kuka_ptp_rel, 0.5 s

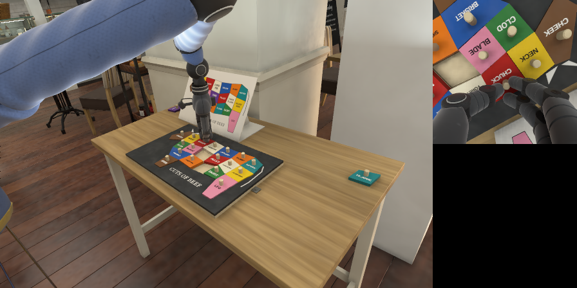R joints 14 110 -30 113 -68 12 105, 466 -735 44, 1 1 -100, 100 6 1, 1, tips 0 -13 177, 15 15 178, -15 8 177. Torso joints 563. Base. Camera -459 -751 529, 87 -2 -49, -8 -99 -10

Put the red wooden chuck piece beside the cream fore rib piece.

PTP_REL {A1 -0.04, A2 -0.04, A3 0.00, A4 -0.03, A5 0.02, A6 -0.05, A7 -0.01}
GRIP(10.5)
SET_thumb({thumb_x 0.0, thumb_y -8.9, thumb_z 2.0})
SET_index({index_x 0.0, index_y 10.5, index_z 2.3})
SET_middle({middle_x 0.0, middle_y 5.5, middle_z 0.1})
